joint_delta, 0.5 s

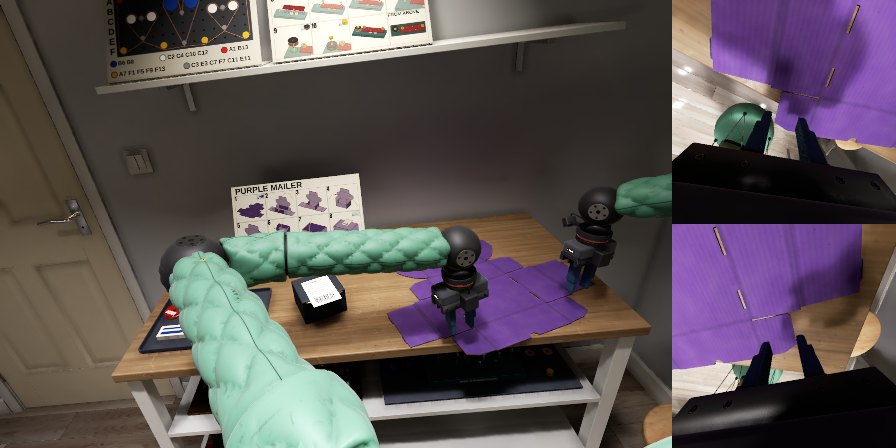R joints 110 44 -125 105 104 -64 31, 762 -223 62, -3 9 -100, 38 -92 -9, 35. L joints 89 42 -98 121 84 -79 102, 638 81 61, 3 -7 -100, 38 -92 8, 35. Torso joints 638. Base. Camera -25 245 675, 88 12 -45, 8 -99 -11

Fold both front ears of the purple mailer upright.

R459501506493468516506500 L474493482485465526498500 B500500500
